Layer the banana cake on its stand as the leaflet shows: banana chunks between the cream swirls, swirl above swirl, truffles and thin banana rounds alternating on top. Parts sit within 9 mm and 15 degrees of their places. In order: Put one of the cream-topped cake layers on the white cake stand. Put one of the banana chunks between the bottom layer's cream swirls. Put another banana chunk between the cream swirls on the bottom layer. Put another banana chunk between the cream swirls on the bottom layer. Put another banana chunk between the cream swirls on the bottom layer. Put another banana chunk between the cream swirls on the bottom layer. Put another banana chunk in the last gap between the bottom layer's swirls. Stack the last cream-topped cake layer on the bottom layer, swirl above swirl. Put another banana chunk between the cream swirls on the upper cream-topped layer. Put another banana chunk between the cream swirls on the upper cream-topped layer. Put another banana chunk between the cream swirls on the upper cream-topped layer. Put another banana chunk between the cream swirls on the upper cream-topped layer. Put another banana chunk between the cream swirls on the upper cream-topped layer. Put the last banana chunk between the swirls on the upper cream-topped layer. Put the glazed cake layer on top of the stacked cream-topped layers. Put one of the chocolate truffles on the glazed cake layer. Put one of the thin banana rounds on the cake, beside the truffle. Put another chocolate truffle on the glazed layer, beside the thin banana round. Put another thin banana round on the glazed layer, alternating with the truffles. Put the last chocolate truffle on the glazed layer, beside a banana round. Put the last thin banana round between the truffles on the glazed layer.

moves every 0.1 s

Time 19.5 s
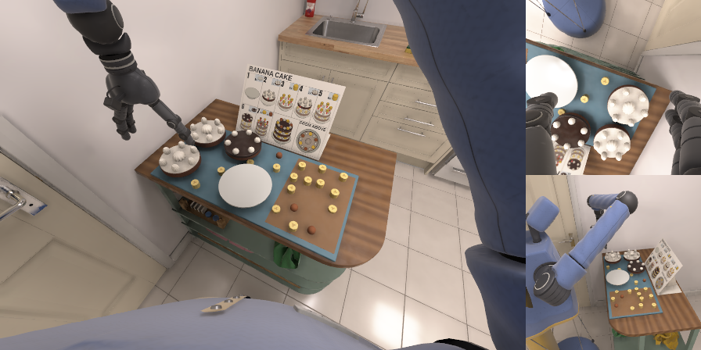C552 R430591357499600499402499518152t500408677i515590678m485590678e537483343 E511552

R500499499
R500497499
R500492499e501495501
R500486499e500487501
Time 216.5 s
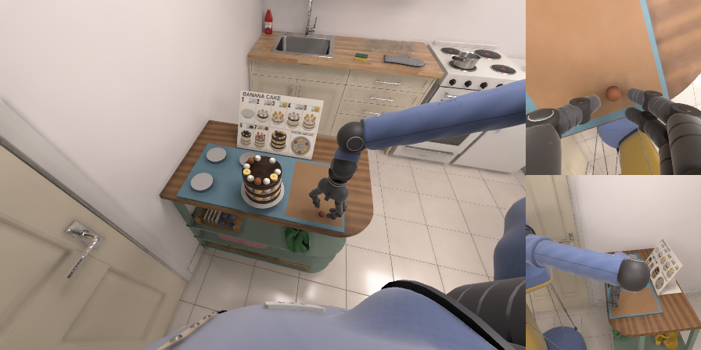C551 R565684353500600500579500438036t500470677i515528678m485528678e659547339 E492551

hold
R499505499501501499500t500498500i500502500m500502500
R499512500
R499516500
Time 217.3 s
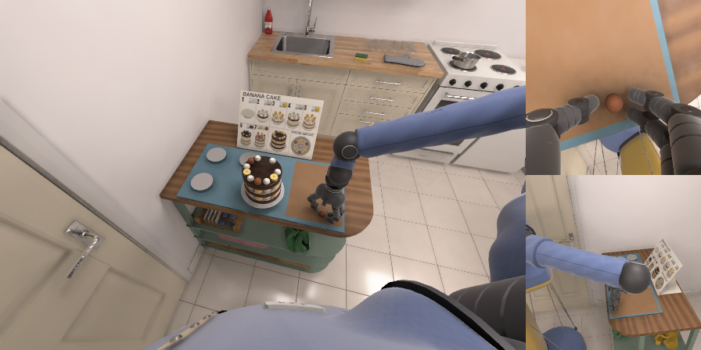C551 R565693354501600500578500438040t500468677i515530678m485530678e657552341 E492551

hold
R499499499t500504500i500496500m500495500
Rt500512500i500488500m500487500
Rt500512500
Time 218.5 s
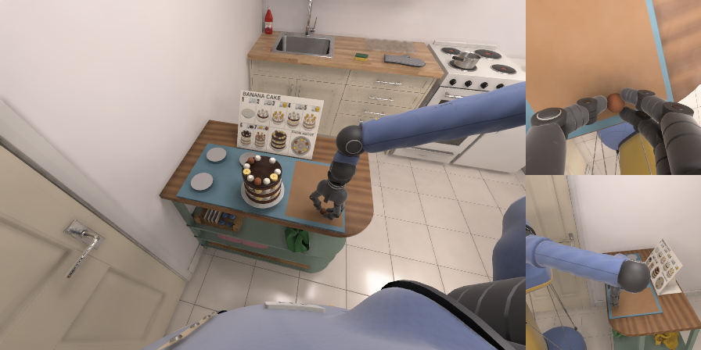C551 R565684354499600501580501440017t500480676i515519678m485520678e658548339 E492551

R492456504500489499500i500495499m500493498
R488450507499484499500t500508498i500494498
R482450510499481500500e492471505
R477452513499481500500e486469510
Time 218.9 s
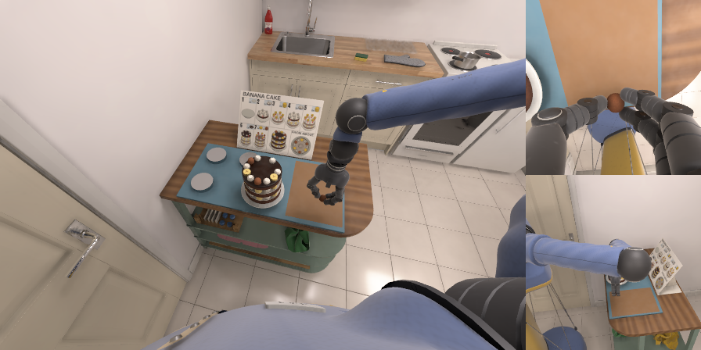C551 R559664358499600500592501462016t500480676i515519678m485520678e657537340 E492551

R471456516499481499500
R467460519500481499500
R463466521500481500500
R461471523500482500500
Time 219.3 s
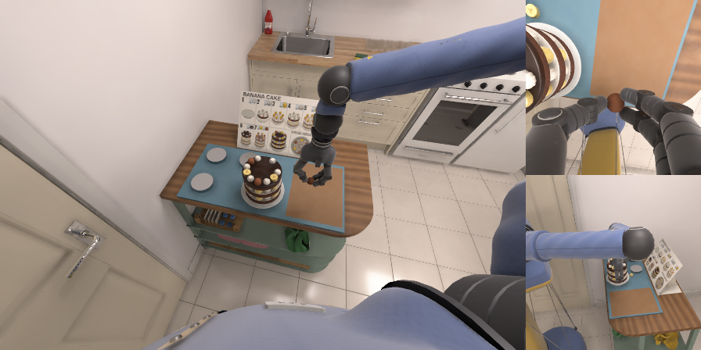C551 R545648367499600500600501490016t500480676i515519678m485520678e645525348 E492551

R459476524500482500500e463481522
R457480525500481500500
R457485524500482500500
R461491522500485500500
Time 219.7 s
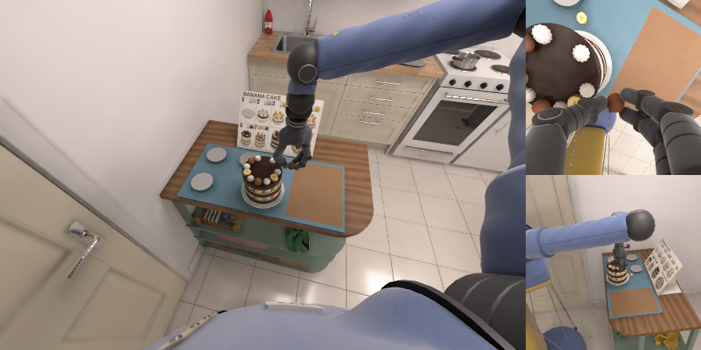C551 R529641376500600500599500515016t500480676i515519678m485520678e627517359 E492551

R468497518500488500500
R475501514500492500500
R484503509501496501500e486502507
R491503504
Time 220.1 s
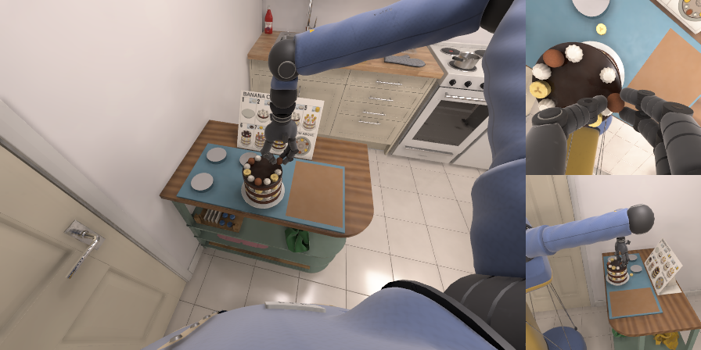C551 R517642383500600499596500528016t500480676i515519678m485520678e616517364 E492551

R496501501
hold
hold
R498504498
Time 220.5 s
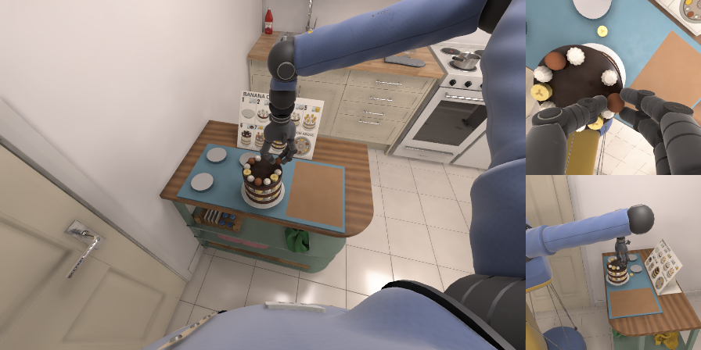C551 R517642384499600500596501528016t500480676i515519678m485520678e615517365 E492551

R497508498500500499500
R498511499
R498512499
R499509499
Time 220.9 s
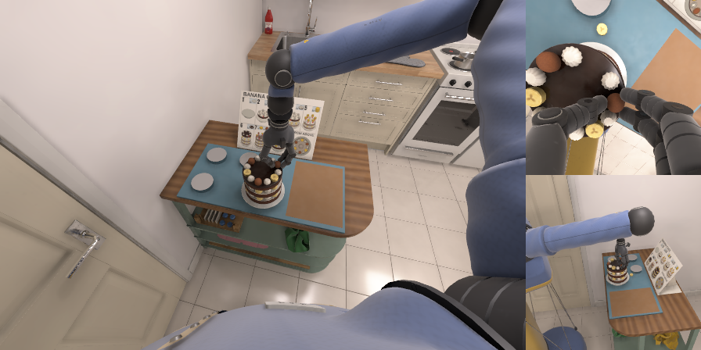C551 R516648384500600500596500528016t500480676i515519678m485520678e614520366 E492551

R499504499
hold
R499499498
hold
hold
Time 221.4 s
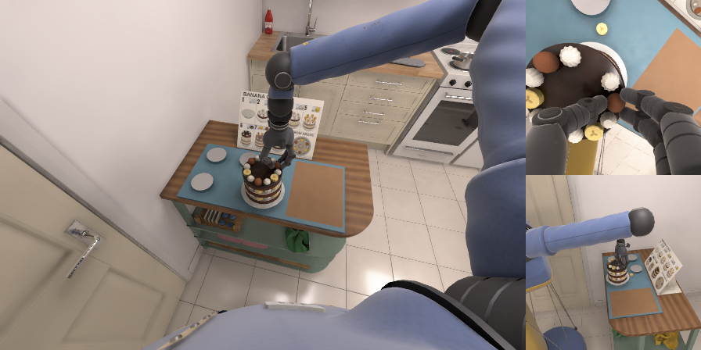C551 R516649384500600500596500528016t500480676i515519678m485520678e613521367 E492551

Rt500506498i500496499m500495499
Rt500502499i500499499m500498499
Rt500499500i500501500m500501500
Rt500498500i500502500m500502500
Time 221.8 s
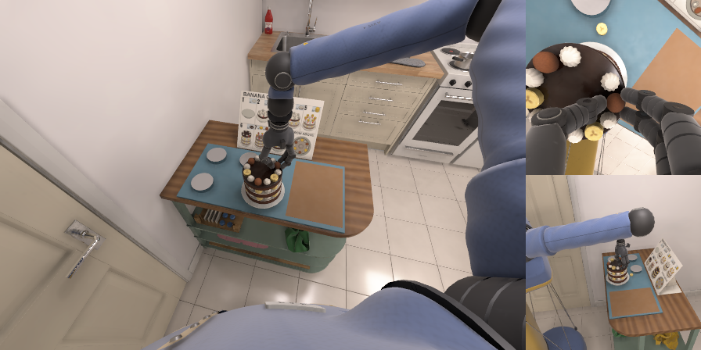C551 R516649384500600500596500528019t500479677i515520678m485521678e613521367 E492551

Rt500497500i500503500m500503500
Rt500496500i500504500m500504500
Rt500492500i500508500m500507500
Ri500506500
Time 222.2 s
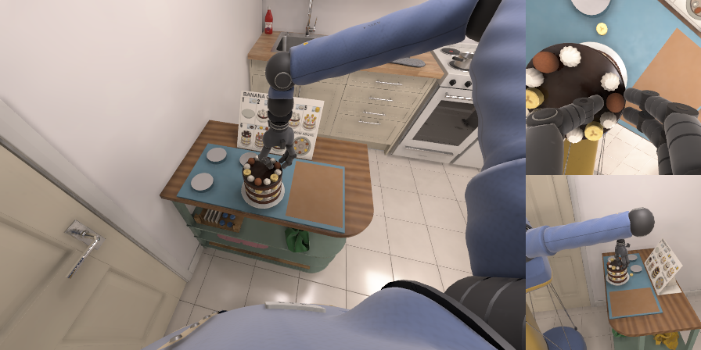C551 R516649384500600500596500528031t500473677i515526678m485526678e613521367 E492551

hold
hold
R499498499i500501500
R499493499
R499487499
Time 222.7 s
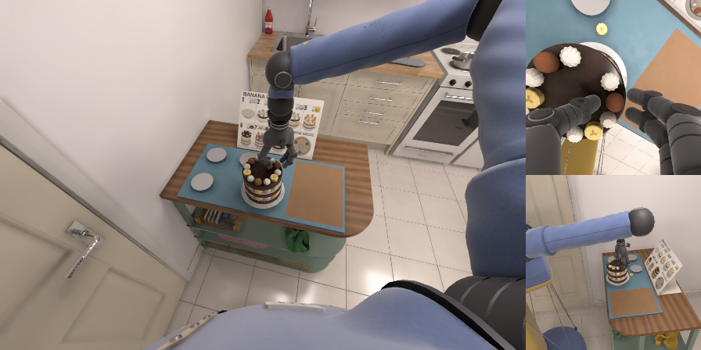C551 R516648384500600500596500528036t500470677i515528678m485529678e614521366 E492551

R498479502500499500500
R495475509
R488483524500498500500e486491503
R481495538500496500500e475498509
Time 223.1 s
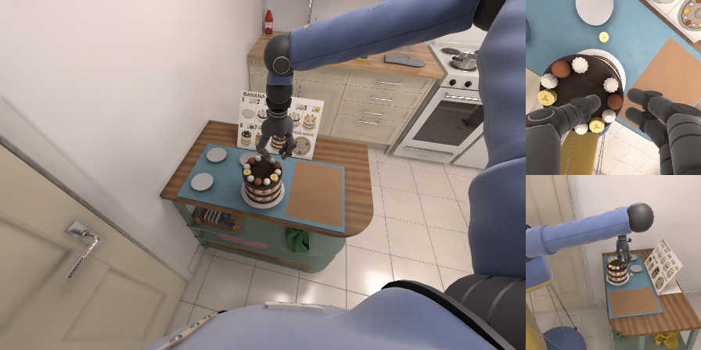C551 R514639390500600500595500530036t500470677i515529678m485529678e611516366 E492551

R478506544500495500500e471505512
R479513543501494500500
R480520539501494500500
R481526534501494500500
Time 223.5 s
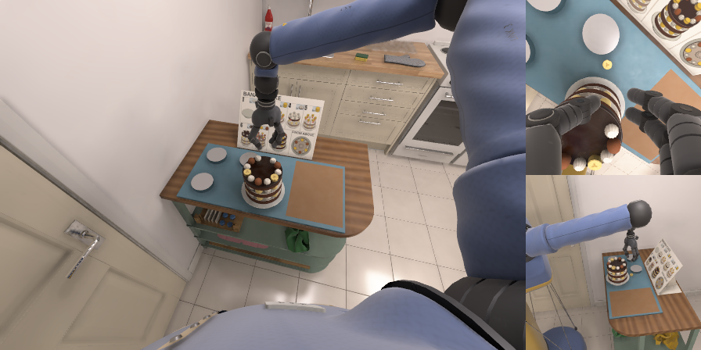C551 R505645408500600499592500538036t500470677i515529678m485529678e598519371 E492551

R483533528502494500500
R484540521502494500500
R488545511501494500500
R492548501501494500500e485529507
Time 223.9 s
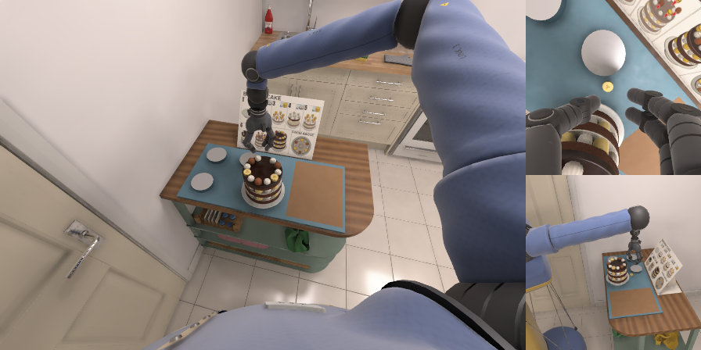C551 R499659418501600499589500546036t500470677i515529678m485529678e586530376 E492551

R495546493502495501500e490528505
R498541488502495501500
R500532486501496501500
R501525487501498500500
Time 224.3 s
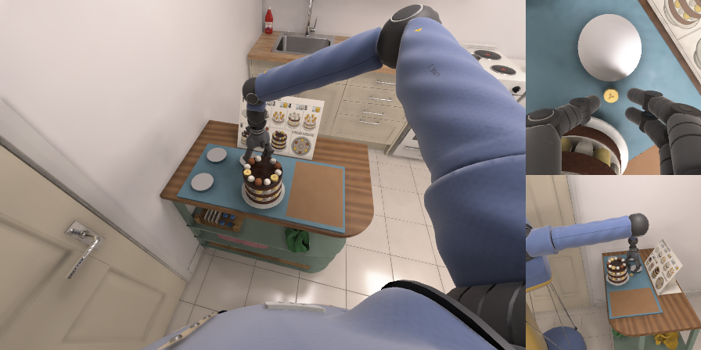C551 R497679416500600500585500552036t500470677i515529678m485529678e584540378 E492551

R500516490501499500500
R500509493
hold
R499500498
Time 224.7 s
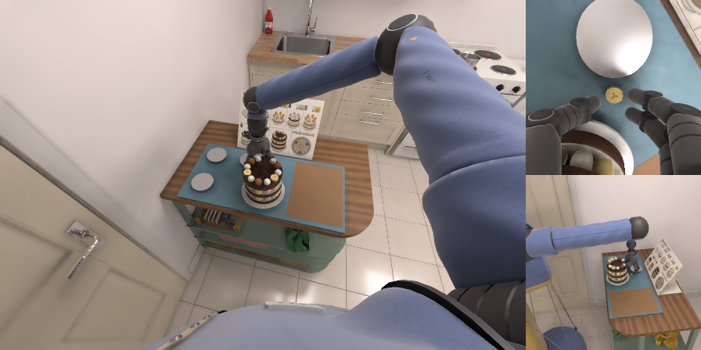C551 R498686412500600500584500554036t500470677i515529678m485529678e584543378 E492551

hold
hold
R499503500t500498500i500502500m500502500
R499508501
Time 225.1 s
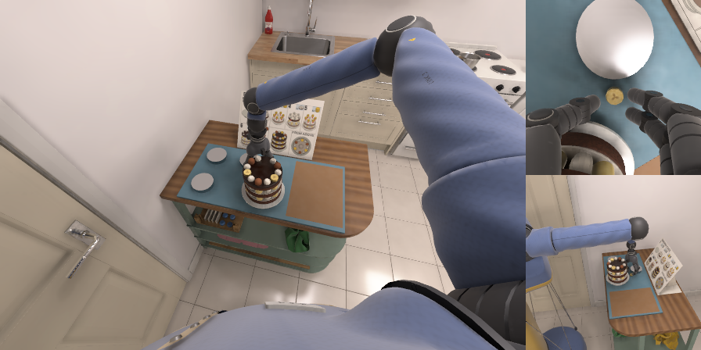C551 R497688413500600500584500554038t500469677i515529678m485530678e583544378 E492551

R499512500
R500512500
R500509499500500500500
R499504499
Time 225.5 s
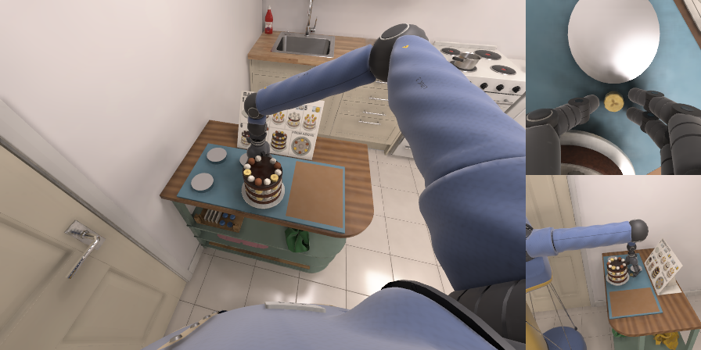C551 R498693413500600500584500554040t500468677i515530678m485531678e582548378 E492551

R499501499
hold
hold
Rt500508500i500492500m500491500
Rt500512500i500488500m500487500
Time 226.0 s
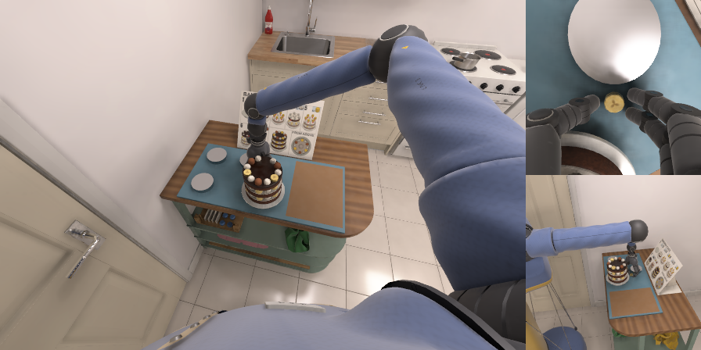C551 R497693413500600500584500554033t500471677i515527678m485527679e582548378 E492551

Rt500513500i500488500m500487500
Rt500503499i500498499m500497499
R500500499t500506498i500498499m500496498
Rt500509496i500496498m500494497
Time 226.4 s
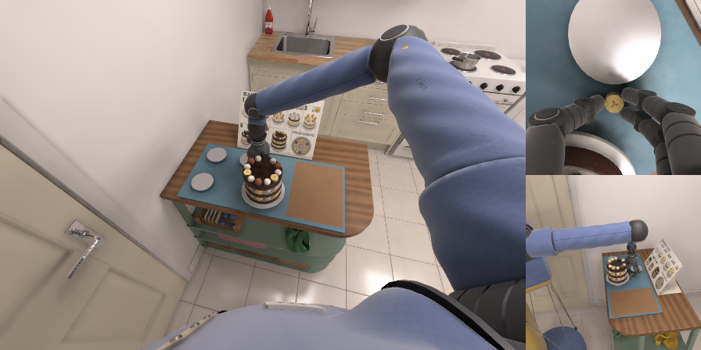C551 R498693413500600500584500554021t500477677i515520677m485521678e582548378 E492551

R500497499i500495499
R499491499t500509497i500494499m500493498
R499481499
R499471499m500492498
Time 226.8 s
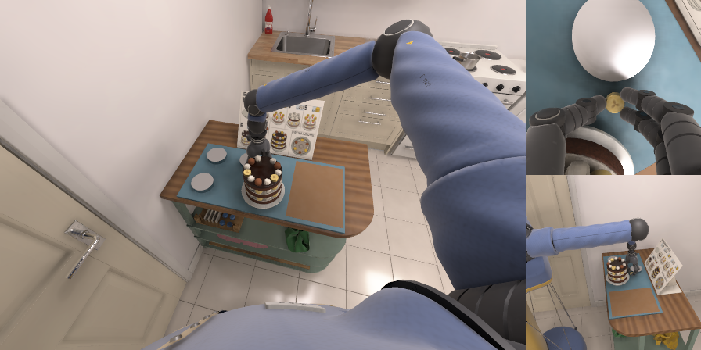C551 R498688413500600500584500553019t500479676i515519678m485520678e583546378 E492551

R499461498500499500500i500495498
R500454497t500505499i500497499m500495499
R500449497m500495498e505468496
R500448496499499499500t500506498i500496499m500494498
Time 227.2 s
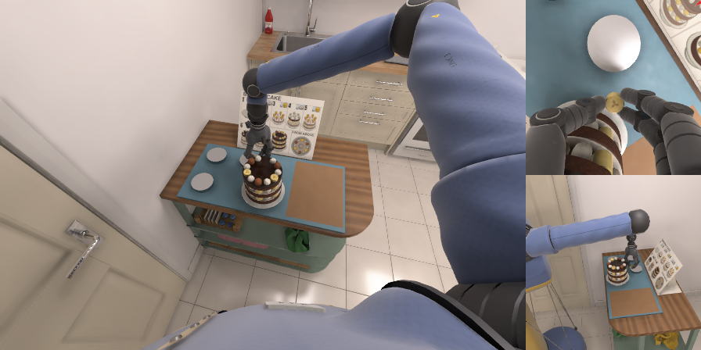C551 R498670412500600501584500554019t500478677i515519678m485520678e587533376 E492551

R500447495499496499500t500508497i500495498
R502448493499491499500m500493498
R504449489499484500500t500509497i500494498m500492498
R506451484499476500500
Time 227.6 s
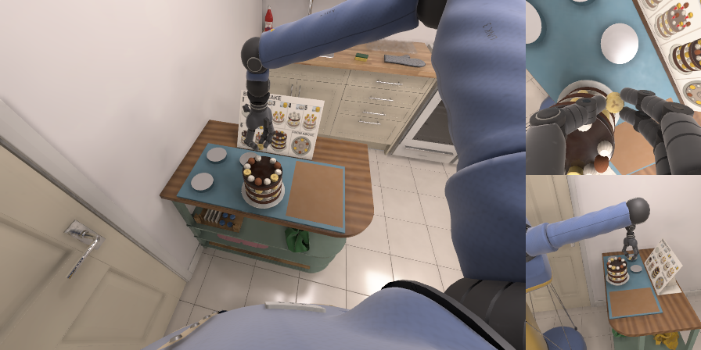C551 R500645409499600500572500569018t500479676i515519677m485520678e592518373 E492551

R509460477499473499500
R511476470499473499500
R511494470499477499500e514489493
R509509477499483500500e509499497
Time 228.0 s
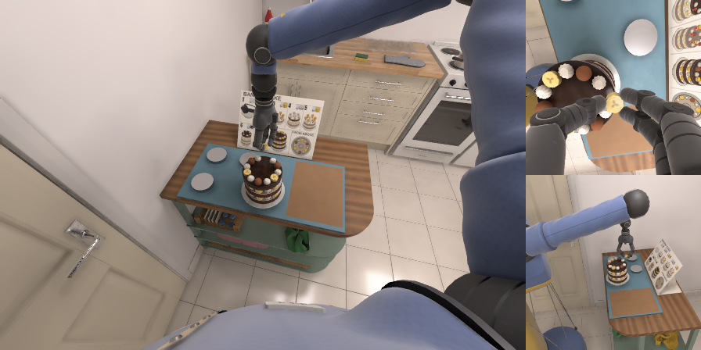C551 R504637398500600501542499591018t500479676i515519677m485520678e598507369 E492551

R505514485499489500500e505505500
R502511492e502508502
R500506496
hold
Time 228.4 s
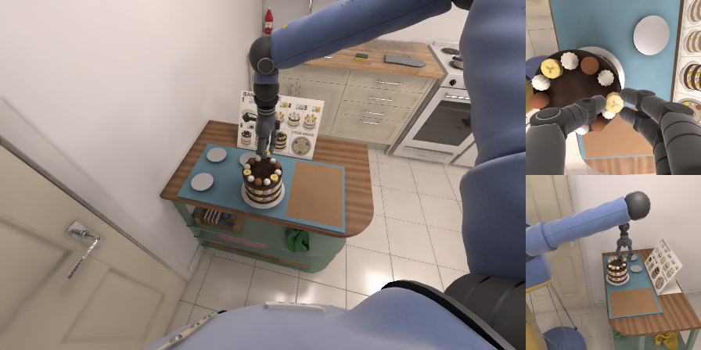C551 R506642395500600500536500593018t500479676i515519677m485520678e600509368 E492551

R500499498500499500500
hold
hold
R498504498
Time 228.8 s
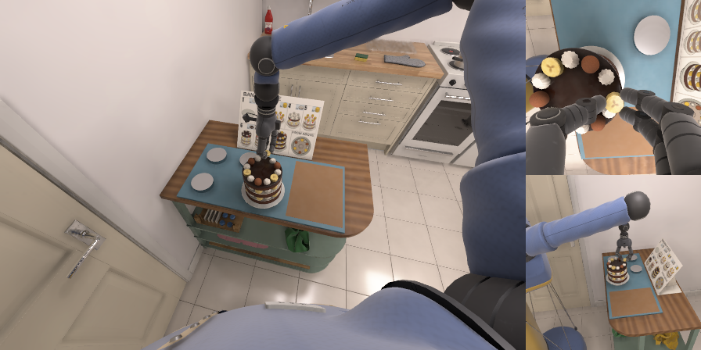C551 R506642395500600500535500594018t500479676i515519677m485520678e600509368 E492551

R497508497
R498511497
R498511498
R499508498
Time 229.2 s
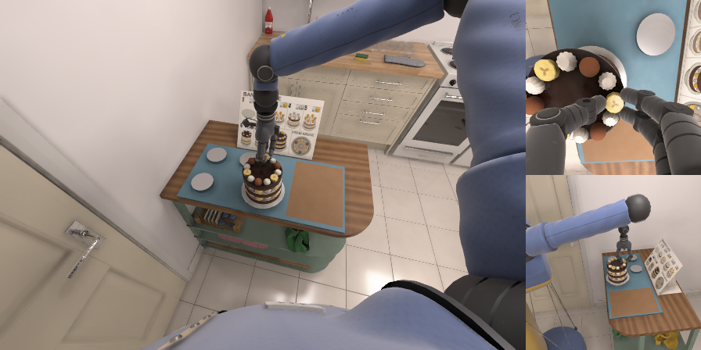C551 R505648394500600500535500594018t500479676i515519677m485520678e599512370 E492551

R499504499
hold
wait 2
Rt500504499i500497499m500496499
Rt500501500i500499500m500499500
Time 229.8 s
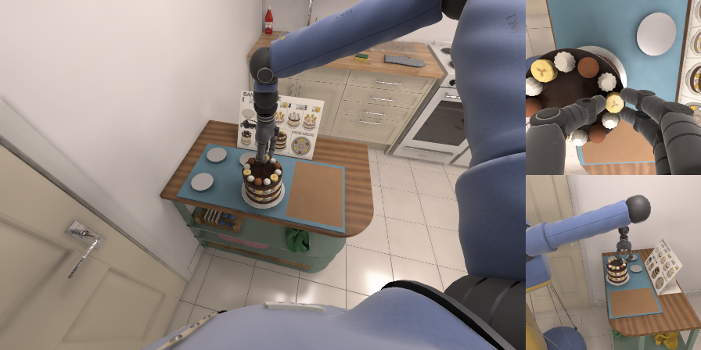C551 R505648394500600500535500594018t500478676i515519677m485520678e599513370 E492551

Rt500499500i500502500m500502500
Rt500497500i500503500m500503500
Rt500496500i500504500m500504500
Rt500492499i500508500m500509499
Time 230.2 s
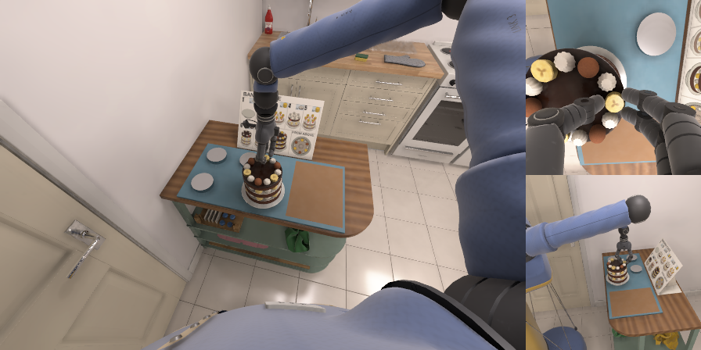C551 R505648394500600500535500594023t500476677i515521678m485522679e599513370 E492551

Rt500488499i500514500m500513499
Rt500490500
hold
hold
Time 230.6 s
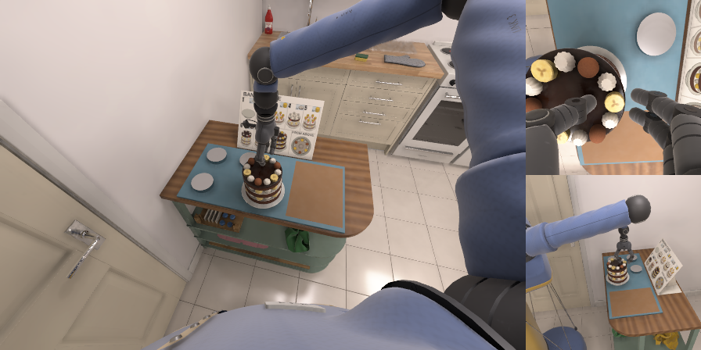C551 R505648394500600500535500594049t500464676i515535678m485535678e599513370 E492551

R499496498
R499491498
R499482496
R498473492
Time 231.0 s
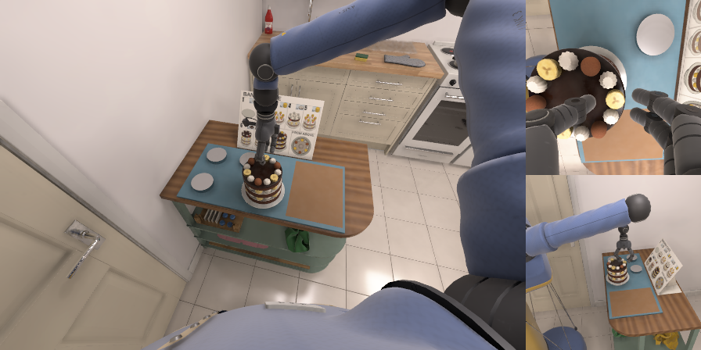C551 R505646394500600500535500594050t500463677i515535678m485536678e599511369 E492551

R496466485
R494460477
R493459473e501474490
R492461473
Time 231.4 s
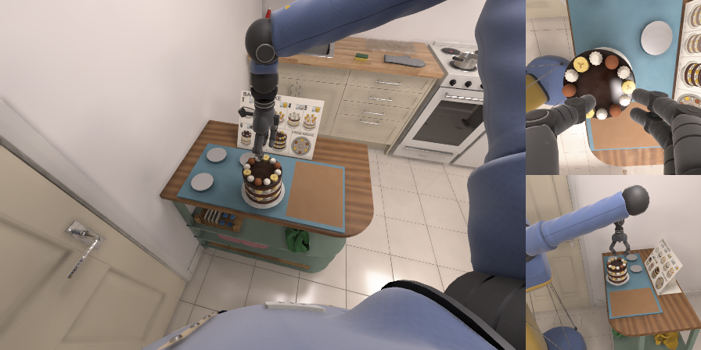C551 R503629385500600501535500594050t500463677i515535678m485536678e601501365 E492551

R493467476
R495474480
R496482485
R497489489
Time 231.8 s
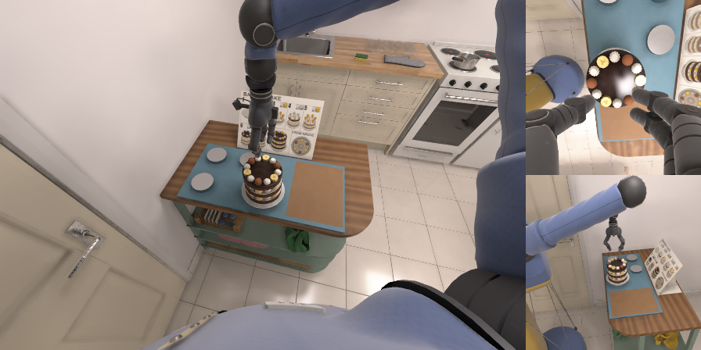C551 R501617376500600501535500594050t500463677i515535678m485536678e602493362 E492551

R497495493
R498497496
hold
hold
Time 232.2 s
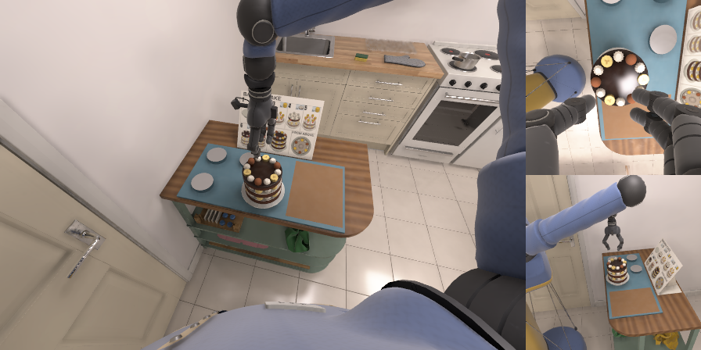C551 R501616375500600500535500594050t500463677i515535678m485536678e602493362 E492551

hold
hold
hold
hold
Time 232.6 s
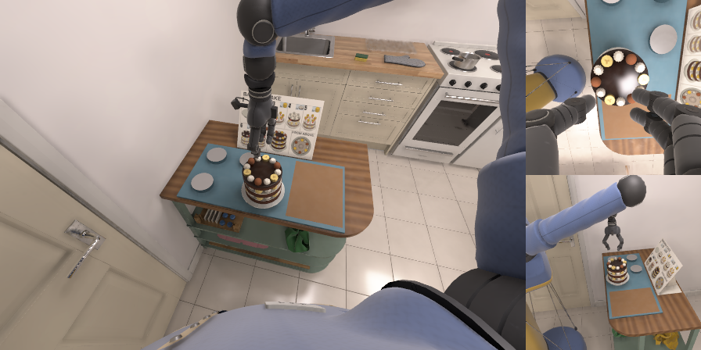C551 R501616375500600500535500594050t500463677i515535678m485536678e602493362 E492551

hold
hold
hold
hold
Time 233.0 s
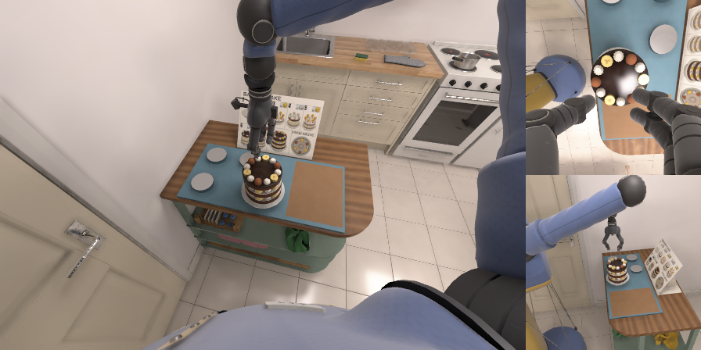C551 R501616375500600500535500594050t500463677i515535678m485536678e602493362 E492551

done
